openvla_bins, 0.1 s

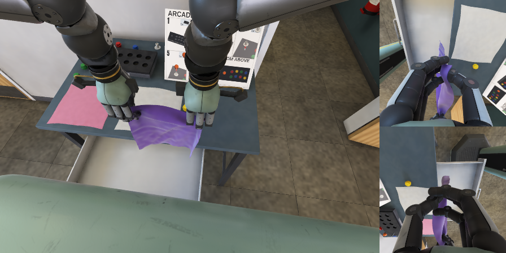R 26 -21 493, -1 50 87, -8 86 -50, 0, tips 0 -7 143, 23 -14 125, 0 10 146, -23 -14 125. L -170 -38 511, 2 51 86, 15 -85 51, 0, tips 0 7 145, 23 3 143, 0 -9 150, -23 4 144. Base. Head 8 60. Camera 1475, 0 -50 -87

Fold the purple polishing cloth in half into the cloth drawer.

127 129 129 128 130 131 0 128 128 128 128 128 128 128 128 128 128 128 128 126 128 128 128 127 129 0 128 128 128 128 128 128 128 128 128 128 128 128 128 128 128 128 128
